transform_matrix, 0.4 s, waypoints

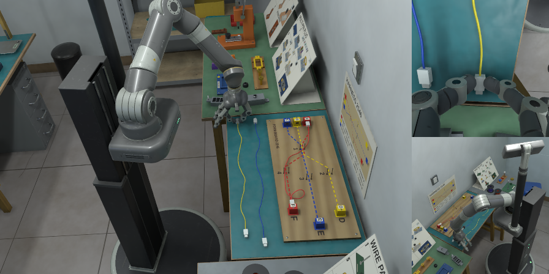R 330 419 823, 1 0 -100, -98 -19 -1, 10, tips 0 -18 175, 30 102 173, 0 15 176, -30 105 172. Base. Camera 622 -1048 2130, -22 70 -68, 97 20 -11
matrix: 0.190 -0.982 0.006 0.330 -0.982 -0.190 0.001 0.419 0.000 -0.006 -1.000 0.823; gripper: 0.010; thumb: 0.000 -0.018 0.175; index: 0.030 0.102 0.173; middle: 0.000 0.015 0.176; ring: -0.030 0.105 0.172
base: 0.000 0.000 0.000

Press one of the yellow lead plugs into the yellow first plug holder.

matrix: 0.197 -0.980 0.010 0.334 -0.980 -0.197 0.001 0.418 0.001 -0.010 -1.000 0.843; gripper: 0.000; thumb: 0.000 -0.006 0.170; index: 0.030 0.097 0.176; middle: 0.000 -0.003 0.169; ring: -0.030 0.101 0.174
base: 0.000 0.000 0.001
